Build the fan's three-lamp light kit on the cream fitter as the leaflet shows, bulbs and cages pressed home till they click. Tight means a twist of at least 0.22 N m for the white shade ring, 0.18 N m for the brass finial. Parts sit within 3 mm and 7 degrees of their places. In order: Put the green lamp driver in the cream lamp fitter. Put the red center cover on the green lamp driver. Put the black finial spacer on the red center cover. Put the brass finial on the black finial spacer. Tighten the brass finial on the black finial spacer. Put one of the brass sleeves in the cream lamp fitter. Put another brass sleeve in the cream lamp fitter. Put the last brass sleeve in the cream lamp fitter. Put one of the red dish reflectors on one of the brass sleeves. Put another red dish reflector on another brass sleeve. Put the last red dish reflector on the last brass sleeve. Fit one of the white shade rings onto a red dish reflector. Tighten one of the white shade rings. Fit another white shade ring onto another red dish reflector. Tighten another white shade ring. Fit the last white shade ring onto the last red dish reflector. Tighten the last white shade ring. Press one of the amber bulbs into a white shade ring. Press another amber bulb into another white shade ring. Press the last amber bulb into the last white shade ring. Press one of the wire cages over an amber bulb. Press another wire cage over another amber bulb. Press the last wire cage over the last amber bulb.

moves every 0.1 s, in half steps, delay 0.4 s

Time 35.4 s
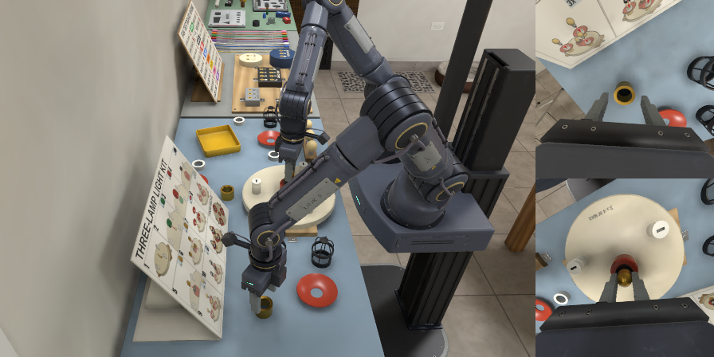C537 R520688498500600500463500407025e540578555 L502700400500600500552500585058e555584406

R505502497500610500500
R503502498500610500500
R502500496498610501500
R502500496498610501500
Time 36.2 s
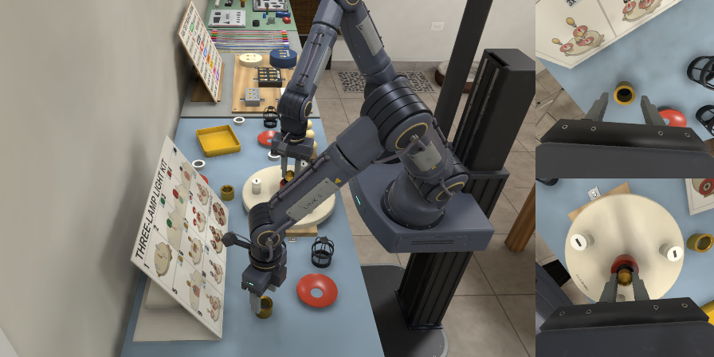C537 R521688498500600501407500537025e549572543 L502701400500600500552500585058e555584406

R501500497498610501500
R501500497498608501500
R501500497500610500500
R501500497500610500500
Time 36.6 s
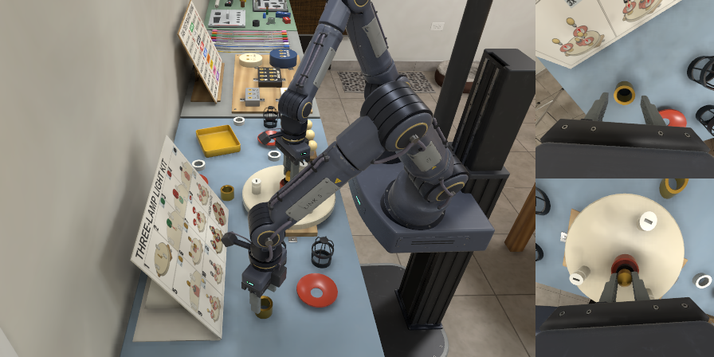C537 R521688498500600500451500587025e553570537 L502700400500600500552500585058e555584406

R500500500499610503500
R500500500501608502500
R500500500500610500500
R500500500500608500500
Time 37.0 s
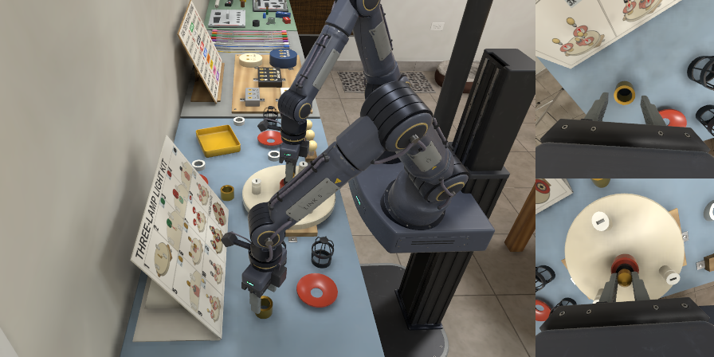C537 R521688498501600500536500593025e558568530 L502700400500600500552500585058e555584406

R501500502500608500500
R503500501500610500500
R503500501500608500500
R503500501500608500500
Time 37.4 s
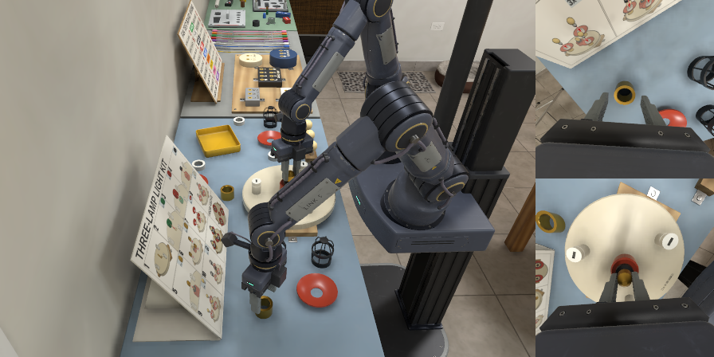C537 R521688498500600500592500540025e563568522 L502701400500600500552500585058e555584406

R503500501500600500500
R503500501500566500500
R504500502500526500500
hold
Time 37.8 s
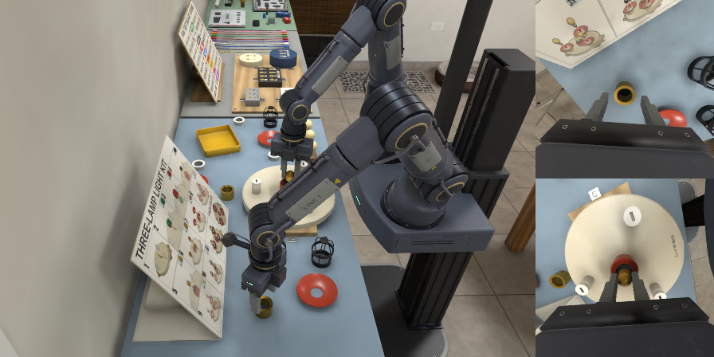C537 R520688498500600500593500464025e569570514 L502701400500600500552500585058e555584406

hold
R503500501500498500512
hold
hold
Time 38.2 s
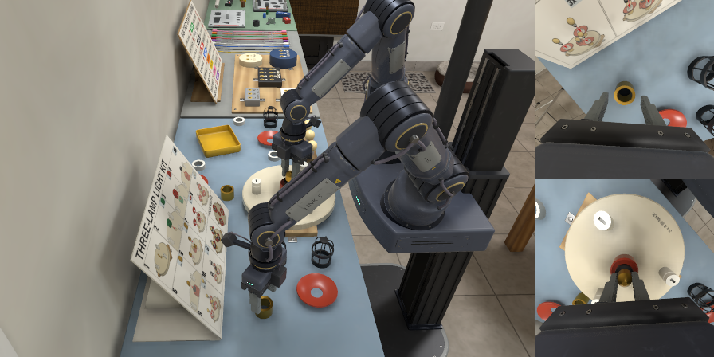C537 R520688498500600500572500431025e573571508 L502701400500600500552500585058e555584406

hold
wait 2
R502500503500476500500
R502500503500434500500
R502498503500402500500
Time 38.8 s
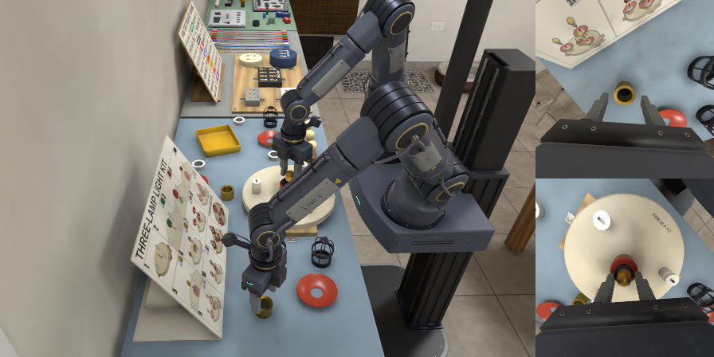C537 R520688497500600500572500431037e573571508 L502701400500600500552500585058e555584406

R501498502500390500500
R501498502500390500500
R501498502500390500500
R501498502500392500500
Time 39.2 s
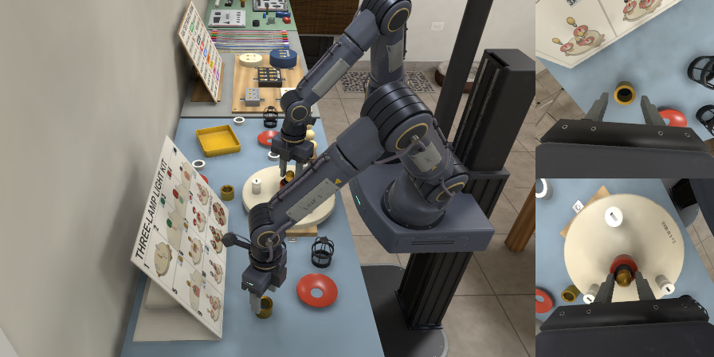C537 R521688498500600500590500456037e571571510 L502701400500600500552500585058e555584406

R503500501500392500500
R501500502500390500500
R502498503499388498500
R502498503499390498500
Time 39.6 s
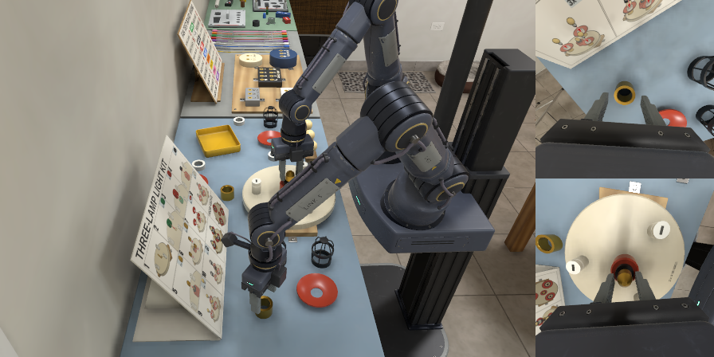C537 R521688498500600500597500525037e566569519 L502701400500600500552500585058e555584406

R501498502500390500500
R501500502500392500500
R503500501500392500500
R502500503500390500500
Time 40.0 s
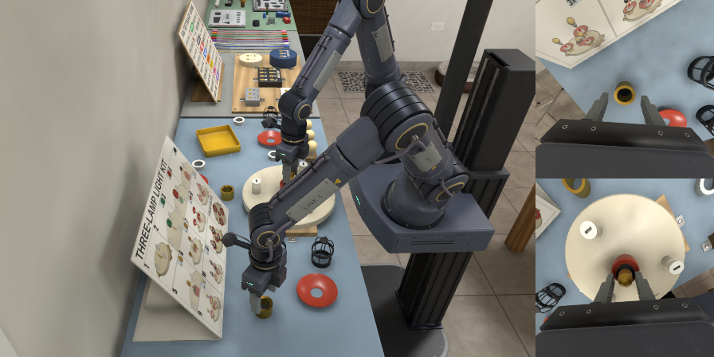C537 R521688498500600500541500591037e560568527 L502701400500600500552500585058e555584406

R502498503500388500500
R501498502500392500500
R501498502500390500500
R501498502499390498500
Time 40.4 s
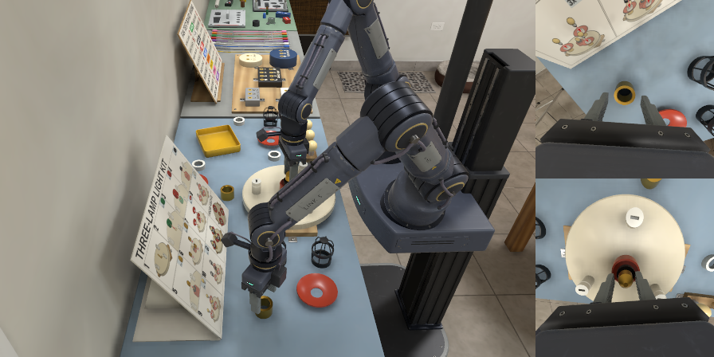C537 R521688497500600500463500593037e555569535 L502701400500600500552500585058e555584406

R501500502500392500500
R503500501500390500500
R503500501500390500500
R501498502500390500500
